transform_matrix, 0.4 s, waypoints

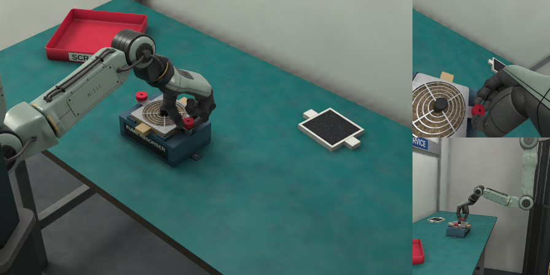R 433 -252 99, 0 0 -100, 61 -79 0, 17, tips 20 39 147, 31 75 149, 8 74 149, -14 51 68. Base. Camera -693 -530 992, 76 16 -63, 21 -98 1
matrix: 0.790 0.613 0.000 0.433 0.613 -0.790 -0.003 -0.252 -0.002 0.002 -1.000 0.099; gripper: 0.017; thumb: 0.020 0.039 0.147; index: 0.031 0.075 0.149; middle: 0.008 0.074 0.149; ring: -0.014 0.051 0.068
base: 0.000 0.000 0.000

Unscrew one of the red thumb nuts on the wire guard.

matrix: 0.448 0.894 0.001 0.432 0.894 -0.448 -0.003 -0.253 -0.002 0.002 -1.000 0.099; gripper: 0.002; thumb: 0.023 0.071 0.134; index: 0.029 0.058 0.143; middle: 0.007 0.059 0.142
